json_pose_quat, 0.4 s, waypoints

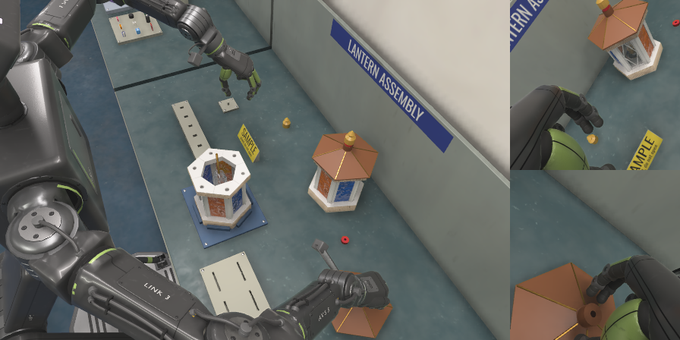R 573 -393 813, 1 0 -100, 100 -4 1, 44, tips 15 17 125, 24 76 126, 7 76 125, -10 40 66, -21 40 59. L 502 178 1009, 0 0 -100, -87 50 0, 44, tips 15 -17 125, 23 -75 125, 6 -76 125, -10 -40 66, -21 -39 59. Base. Camera 218 -588 1731, 24 56 -80, 92 -40 0
{"right": {"position": [0.573, -0.393, 0.813], "rotation": [0.002, 0.720, 0.694, 0.002], "gripper": 0.044, "thumb": [0.015, 0.017, 0.125], "index": [0.024, 0.076, 0.126], "middle": [0.007, 0.076, 0.125], "ring": [-0.010, 0.040, 0.066], "little": [-0.021, 0.040, 0.059]}, "left": {"position": [0.502, 0.178, 1.009], "rotation": [0.000, -0.501, 0.865, 0.003], "gripper": 0.044, "thumb": [0.015, -0.017, 0.125], "index": [0.023, -0.075, 0.125], "middle": [0.006, -0.076, 0.125], "ring": [-0.010, -0.040, 0.066], "little": [-0.021, -0.039, 0.059]}, "base": [0.000, 0.000, 0.000]}

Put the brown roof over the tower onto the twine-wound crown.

{"right": {"position": [0.573, -0.394, 0.813], "gripper": 0.027, "thumb": [0.015, 0.026, 0.125], "index": [0.024, 0.066, 0.126], "middle": [0.006, 0.067, 0.125]}, "left": {"position": [0.503, 0.177, 1.009], "little": [-0.022, -0.040, 0.059]}}
